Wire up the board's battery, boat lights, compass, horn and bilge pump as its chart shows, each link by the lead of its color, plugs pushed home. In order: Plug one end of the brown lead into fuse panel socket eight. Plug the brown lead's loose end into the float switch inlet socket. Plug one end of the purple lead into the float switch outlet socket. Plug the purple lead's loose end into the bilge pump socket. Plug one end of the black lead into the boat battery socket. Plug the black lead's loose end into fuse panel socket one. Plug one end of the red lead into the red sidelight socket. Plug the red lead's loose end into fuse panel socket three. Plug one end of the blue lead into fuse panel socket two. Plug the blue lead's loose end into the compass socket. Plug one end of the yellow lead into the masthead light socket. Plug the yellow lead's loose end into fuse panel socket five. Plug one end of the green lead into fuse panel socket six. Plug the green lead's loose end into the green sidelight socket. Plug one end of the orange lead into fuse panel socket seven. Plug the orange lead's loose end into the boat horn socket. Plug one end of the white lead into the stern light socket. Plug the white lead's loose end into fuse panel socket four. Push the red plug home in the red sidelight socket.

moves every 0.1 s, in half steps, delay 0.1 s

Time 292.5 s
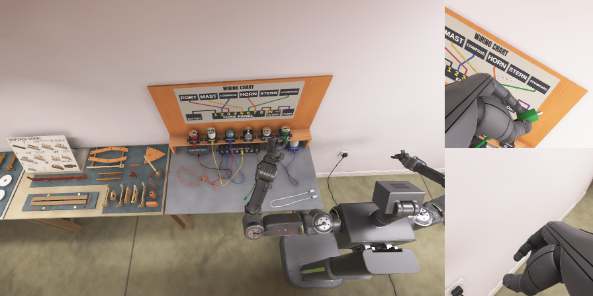C560 R765856436467581548591514539012t513522605i513557606m505536562r491533556l482533550e774782342 L556730394580533549552500415002t513470604i513450605m506462552r491463547l482465543e519775311

L424614500497488505500e518544419
L418622501497486505500e522540420
L412626499497484505500e525538427
L411630498497484505500e525534437
L411630498495484504500e524532446
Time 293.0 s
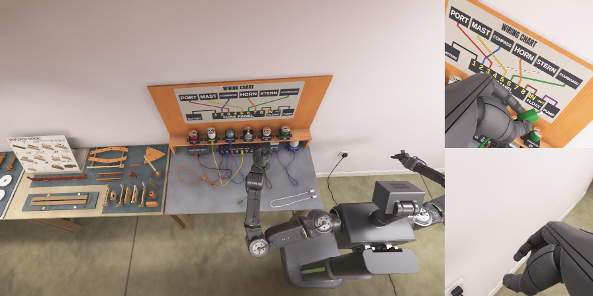C560 R765856436467581548591514539012t513522605i513557606m505536562r491533556l482533550e774782342 L540753395575537555560500420002t513470604i513450605m506462552r491463547l482465543e522783294

L411632501495484504500e522528455
L411632501494484505500e519522462
L413634502495482507500e517522473
L418634506494482508500e512520484
L432638516491480509500
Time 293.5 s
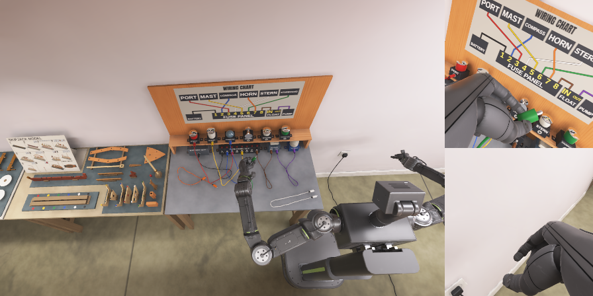C560 R765856436467581548591514539012t513522605i513557606m505536562r491533556l482533550e774782342 L522779396568540562568500426002t513470604i513449605m506462552r491463547l482465543e526789285

L450642529488476511500
L473642545481472513500e487468515
L495640555478470517500e477456535
L513638565476470517500e472474561
L524636571476470517500t504479491
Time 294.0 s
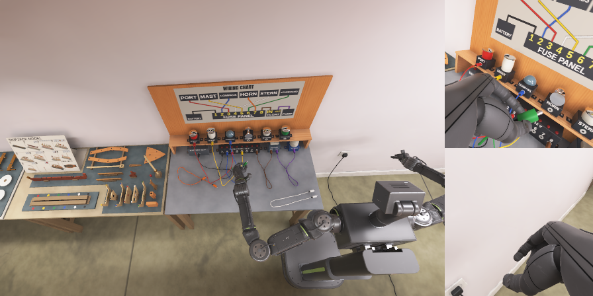C560 R765856436467581548591514539012t513522605i513557606m505536562r491533556l482533550e774782342 L514808404553552567579499439002t513470604i513449605m506462552r491463547l482465543e526787286

L528632578474466513500
L526626582474460513500e470494626
L522620587471454509500e471460658
L520616590471450509500e484440692
L520614593471446506500
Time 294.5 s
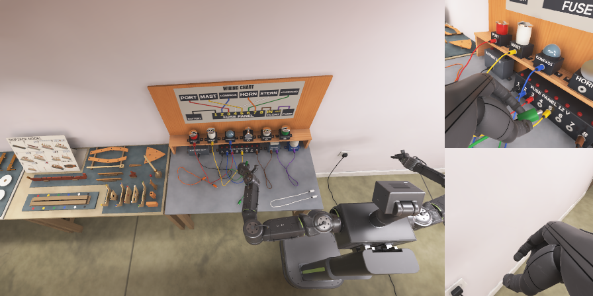C560 R765856436467581548591514539012t513522605i513557606m505536562r491533556l482533550e774782342 L518835420533569565592494460002t514470604i513449605m506462552r491463547l482465543e520786306

L522616597470446504500
Re498500499 L526620599472448502500e551526705
L526620599473452500500
L523614592480464498500
L518598586487476498500
